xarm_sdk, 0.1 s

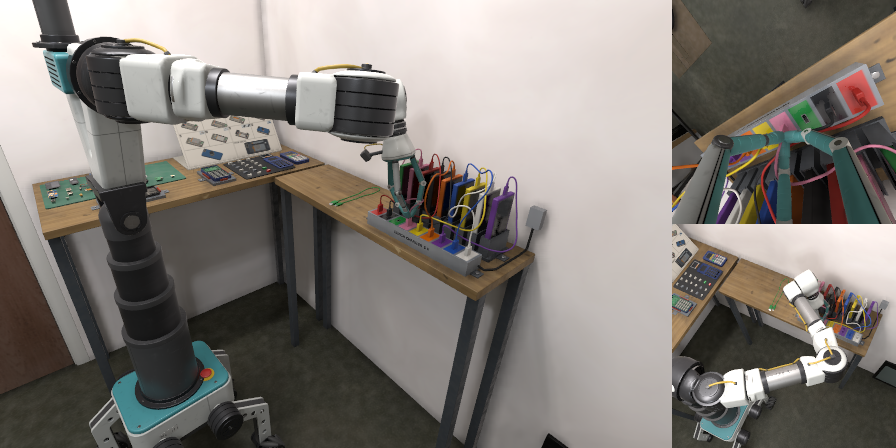R 576 -384 922, 3 -29 -96, 91 40 -9, 0, tips 0 -4 199, 3 3 200, -4 3 200. Base. Camera -151 -924 1358, 58 66 -47, 75 -66 0
arm.set_servo_cartesian([576.4, -384.2, 921.9, -174.8, 16.0, 114.9])
arm.set_gripper_position(0)
arm.move_thumb(0.0, -4.3, 199.4)
arm.move_index(3.1, 2.5, 200.4)
arm.move_middle(-4.0, 2.8, 200.2)
base.move(0.0, 0.0, 0.0)

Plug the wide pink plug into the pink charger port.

arm.set_servo_cartesian([575.5, -385.8, 923.1, -174.6, 15.8, 114.9])
arm.set_gripper_position(187)
arm.move_thumb(0.0, 18.7, 189.5)
arm.move_index(-25.9, -14.4, 184.3)
arm.move_middle(24.9, -14.5, 184.5)
base.move(0.2, -0.2, 0.0)
